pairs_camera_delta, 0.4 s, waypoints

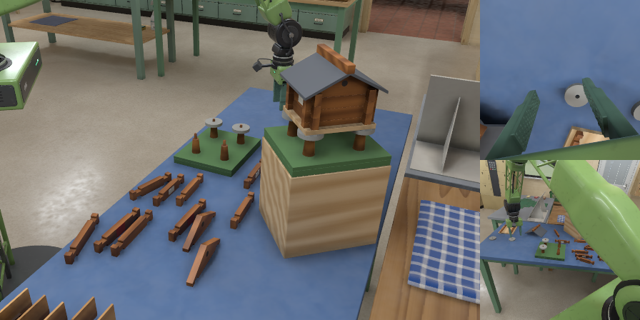R 131 -185 1590, -2 87 49, -21 -48 85, 65. Base. Camera 676, 2 -87 -49

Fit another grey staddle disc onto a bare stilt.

position x=+40 y=+9 z=+42 rotation rx=+0.2 ry=+0.2 rz=-0.3 | base forward=+0 left=+0 turn_left=+0.0
